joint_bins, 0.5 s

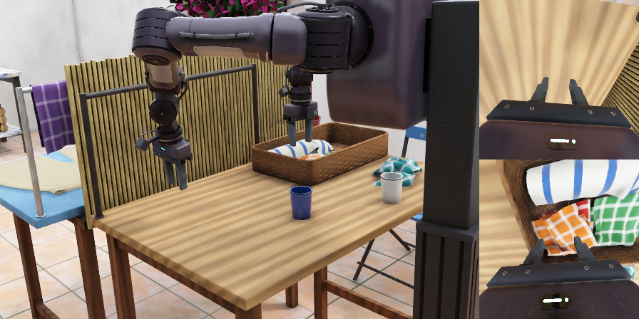R joints 103 54 -126 91 -63 7 -42, 502 -341 116, 2 1 -100, -20 -98 -1, 60. L joints 96 30 -119 81 -55 11 45, 564 148 113, 7 -15 -99, 99 -13 9, 42. Torso joints 793. Camera -448 1068 583, 62 -72 -29, -77 -64 -5

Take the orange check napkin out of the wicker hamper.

108 112 130 106 137 130 60 139 127 128 128 127 129 128 128 97 130
